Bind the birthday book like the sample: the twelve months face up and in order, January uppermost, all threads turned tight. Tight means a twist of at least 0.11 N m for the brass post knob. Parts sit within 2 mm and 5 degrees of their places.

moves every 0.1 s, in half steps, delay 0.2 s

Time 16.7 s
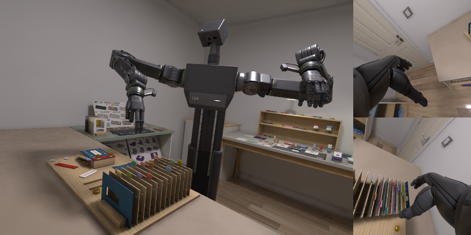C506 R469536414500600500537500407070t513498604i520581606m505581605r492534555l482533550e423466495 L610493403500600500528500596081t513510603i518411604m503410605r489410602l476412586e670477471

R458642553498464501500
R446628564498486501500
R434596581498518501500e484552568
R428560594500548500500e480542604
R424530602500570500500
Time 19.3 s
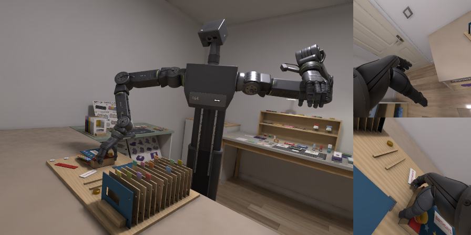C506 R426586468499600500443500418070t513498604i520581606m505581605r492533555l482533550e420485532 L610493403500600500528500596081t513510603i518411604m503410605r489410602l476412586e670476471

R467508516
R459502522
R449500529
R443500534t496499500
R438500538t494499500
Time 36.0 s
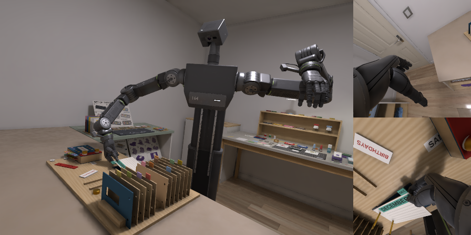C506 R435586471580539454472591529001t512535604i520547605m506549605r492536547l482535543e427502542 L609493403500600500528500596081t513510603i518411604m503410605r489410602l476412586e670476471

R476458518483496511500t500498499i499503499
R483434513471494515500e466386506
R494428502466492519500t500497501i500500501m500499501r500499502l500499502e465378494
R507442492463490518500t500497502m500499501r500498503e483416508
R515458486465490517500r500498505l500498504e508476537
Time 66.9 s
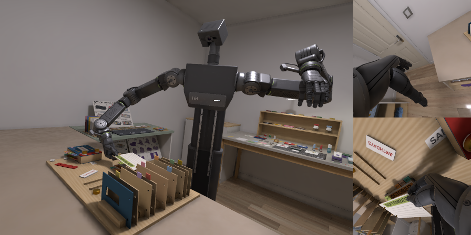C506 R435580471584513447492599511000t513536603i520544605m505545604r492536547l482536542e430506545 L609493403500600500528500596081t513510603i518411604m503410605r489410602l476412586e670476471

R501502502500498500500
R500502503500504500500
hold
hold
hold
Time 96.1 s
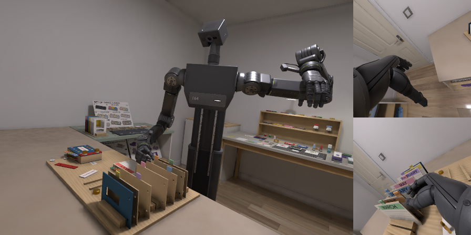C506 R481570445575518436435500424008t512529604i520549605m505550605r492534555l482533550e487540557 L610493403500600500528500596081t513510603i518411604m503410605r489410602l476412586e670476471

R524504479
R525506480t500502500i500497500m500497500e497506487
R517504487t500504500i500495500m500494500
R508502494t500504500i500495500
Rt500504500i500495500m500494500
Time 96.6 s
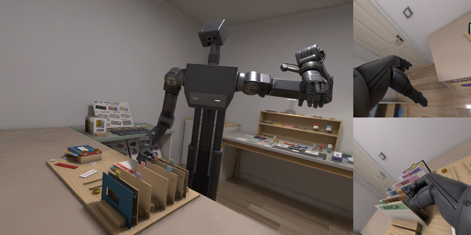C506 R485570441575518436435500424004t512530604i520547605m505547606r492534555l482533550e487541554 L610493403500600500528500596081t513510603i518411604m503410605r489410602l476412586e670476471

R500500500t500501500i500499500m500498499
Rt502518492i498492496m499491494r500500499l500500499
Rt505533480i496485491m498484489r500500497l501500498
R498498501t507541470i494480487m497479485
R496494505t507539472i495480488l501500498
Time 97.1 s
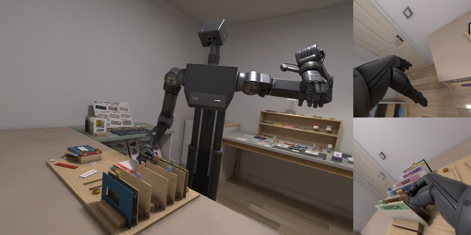C506 R486571441575518436435500424000t513534604i520543605m506544605r492534554l482533549e487541554 L610493403500600500528500596081t513510603i518411604m503410605r489410602l476412586e670476471

R485480514i495479488r500500498l500500498
R473464524r500500498
R455454537i495480488r500500498l500500498
R438454551
R419456568r500500498l501501498
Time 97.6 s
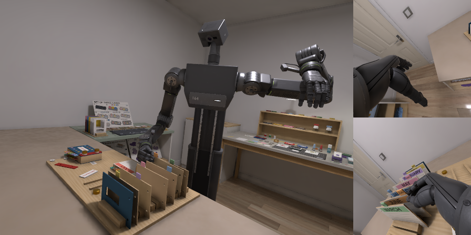C506 R482566444575518436435500424000t512534603i520543605m506544605r492534551l482533546e484539558 L610493403500600500528500596081t513510603i518411604m503410605r489410602l476412586e670476471

R403460583
R391460595
R388462597500500497500r500501498l500500499e472454549
R391466592507500489500
R402472579518500481500
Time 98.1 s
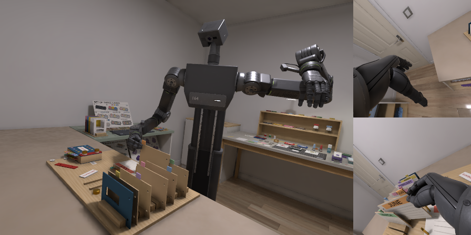C506 R463558460575518436435500424000t512535603i519543605m506544605r492534549l482534544e478530568 L610493403500600500528500596081t513510603i518411604m503410605r489410602l476412586e670476471

R422484556531500471500
R443494534540500464500
R461502518547500459500
R472506509548500458500
R476510506551502458500
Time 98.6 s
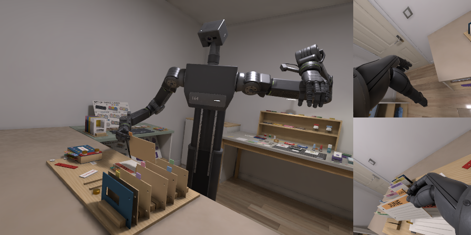C506 R447555472578516440438529427000t512535603i519543605m506544605r492534548l482534544e463516575 L610493403500600500528500596081t513510603i518411604m503410605r489410602l476412586e670476471

R478512504551502458500e422440482
R477516503552502460500e438460475
R477520503552502460500e448474469
R476522501553504461500e441470460
R474526500555504463500
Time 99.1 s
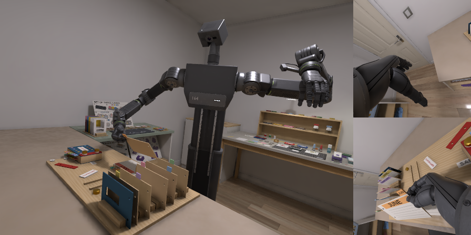C506 R443557473582513445453570446000t512535603i519543605m506544605r492534548l482534544e447505572 L609493403500600500528500596081t513510603i518411604m503410605r489410602l476412586e670476471

R476530498555506463500
R476534496556504464500
R478536494556506464500
R478536494555504467500
R479536496552504470500
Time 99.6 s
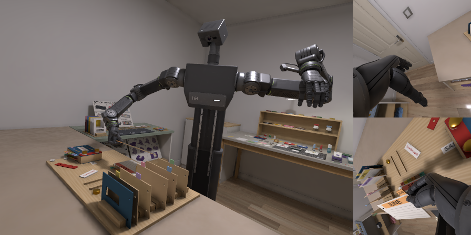C506 R438564472584511447475595480000t512535603i519543605m506544605r492534548l482534544e434498560 L609493403500600500528500596081t513510603i518411604m503410605r489410602l476412586e670476471

R480534498543504474500
R486534501529504482500
R493534501517502492500
R500524503508500497500
hold
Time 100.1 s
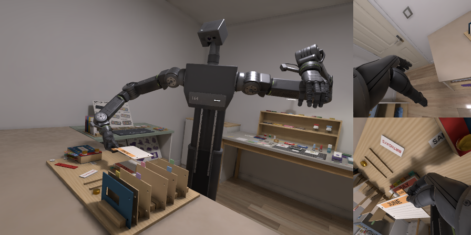C506 R434572471585511448492599508000t512535603i519543605m506544605r492534548l482534544e428499548 L609493403500600500528500596081t513510603i518411604m503410605r489410602l476412586e670476471

R501504502
hold
hold
hold
hold
hold
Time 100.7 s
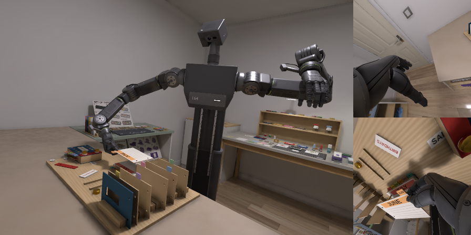C506 R434573471585512448492599509000t512535603i519543605m506544605r492534548l482534544e428501547 L609493403500600500528500596081t513510603i518411604m503410605r489410602l476412586e670476471

R502498503
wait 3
R501506502502498503500
R501514502505498506500
R501520502505498506500
R501520502
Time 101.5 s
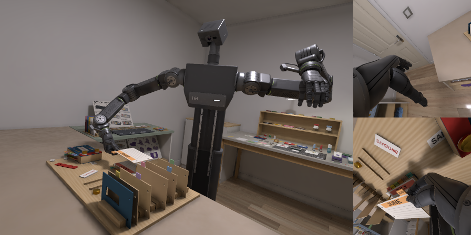C506 R434574472585513449490599510000t512535603i519543605m506544605r492534548l482534544e428501547 L609493403500600500528500596081t513510603i518411604m503410605r489410602l476412586e670476471

R501518502
R500516503t507537473m497478484r500501499l500501499
R500514503
R500512503500498500500
R501508502500494500500
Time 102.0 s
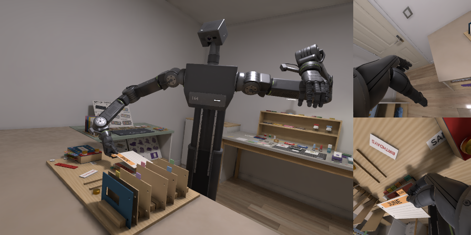C506 R434578472585515449489599511000t512535603i519543605m506544605r492535547l482535543e429503546 L609493403500600500528500596081t513510603i518411604m503410605r489410602l476412586e670476471

R500504500500492500500
R500502500500498500500
R501502502500504500500
R501502504500512500500
R504500505500512500500
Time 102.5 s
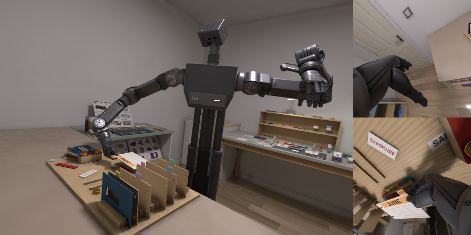C506 R434580471586515451489599511000t512535603i519543605m505544605r492535547l482535543e430505545 L609493403500600500528500596081t513510603i518411604m503410605r489410602l476412586e670476471

R502500503500506500500
R502500499500496500500
R500502497500490500500
R500502497500488500500
R501502502500496500500
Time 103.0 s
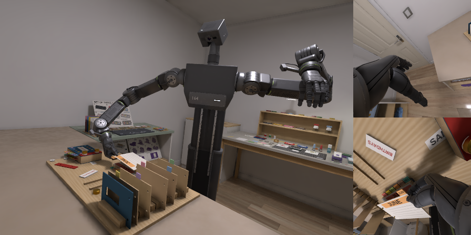C506 R434580471585515449489599512000t512535603i519543605m505544605r492535547l482535543e430505545 L609493403500600500528500596081t513510603i518411604m503410605r489410602l476412586e670476471

R501502504500502500500
hold
R501500504500504500500
hold
hold
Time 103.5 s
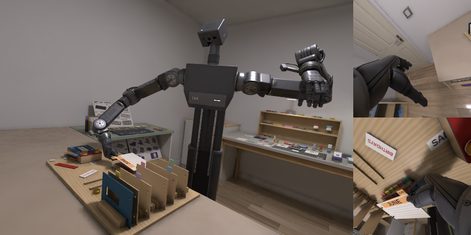C506 R434581472585516450489599512000t512535603i519543605m505544605r492535547l482535543e430506545 L609493403500600500528500596081t513510603i518411604m503410605r489410602l476412586e670476471

hold
R502502499509500511500
R502506499517500522500e480464490
R502510499526500530500
R503512500529500534500
R503512500529500534500
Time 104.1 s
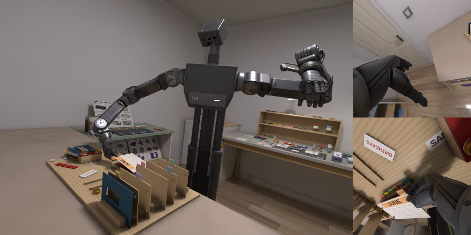C506 R434582471584524451482597517000t512535603i519543605m505544605r492535547l482535543e428501544 L609493403500600500528500596081t513510603i518411604m503410605r489410602l476412586e670476471

R502510499526500530500t504530483i496485492m498483489r500501500
R500506500517500522500t501511496i499494498m499493497
Rt500499500i499500500m500499499r500499500
R498498504t500498500i499501500m500500499r500499500
R496498505t500498500i499501499m500500499
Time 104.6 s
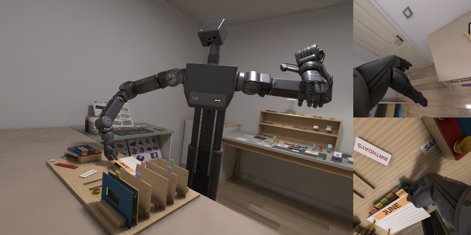C506 R434585471576549457463587534000t512535603i521545605m505546606r492536547l482535543e425497541 L609493403500600500528500596081t513510603i518411604m503410605r489410602l476412586e670476471

Rt501498500i500502499m500501499e504510505
R500500503t501495500i500505500m500505499r500500501l500500501e512524516
Rt501495500i500505500m500506499r500499503l501498502e520536522
R498498504t500498501i500501501m500502500l500498504e524540524
R489492511497500500500t500501501i500499500m500499500e524532527
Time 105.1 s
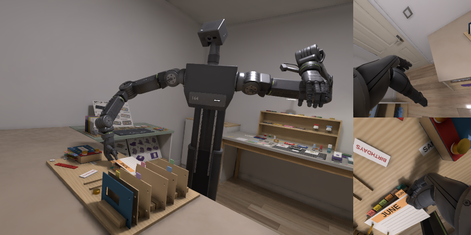C506 R434585472576550458462586534007t513530603i520549605m506550605r492535547l482535543e426499543 L609493403500600500528500596081t513510603i518411604m503410605r489410602l476412586e670476471

R482482519492498499500r500500502
R479454519475494497500
R485428509456492496500r500500502l501500501
R494418495443488501500l501500501
R501424482437486511500r500500502l500500502
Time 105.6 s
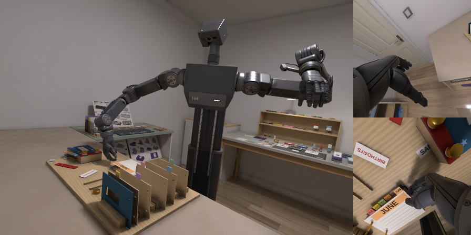C506 R431581474577546455463589527007t513529604i520549605m506550605r492534551l482533547e429499550 L609493403500600500528500596081t513510603i518411604m503410605r489410602l476412586e670476471

R505442471436486522500i500501500l500500502
R511458461436486529500r500500502
R514470456437486533500l500500501
R516474452437488533500r499500502l500500501
R518478451439488535500t500499500
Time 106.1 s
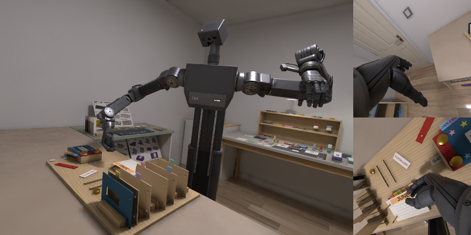C506 R431568468578533446452586484008t513529604i520550605m506550605r492534554l482533549e437504561 L610493403500600500528500596081t513510603i518411604m503410605r489410602l476412586e670476471

R522480450437488536500
R530484444437488536500
R541490438439488535500
R558500427439488535500
R574510420440488534500
